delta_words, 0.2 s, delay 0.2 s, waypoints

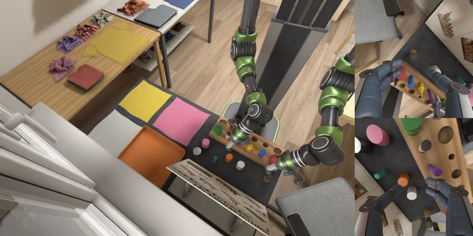R 225 883 371, 1 100 -1, 84 0 54, 48, tips 0 -33 145, 12 32 147, -12 32 147. L 367 837 228, -1 100 0, -100 -1 -4, 47, tips 0 33 146, 12 -32 146, -12 -32 147. Base. Camera 1000, -6 85 52, 100 7 0

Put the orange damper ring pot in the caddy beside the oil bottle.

R left 24 down 31 near 32 tipnear 1 cw 2 tipright 1t500500500i500500500m500500500 L away 1 ccw 1 close 1t500500500i500500500m500500500 B500500500
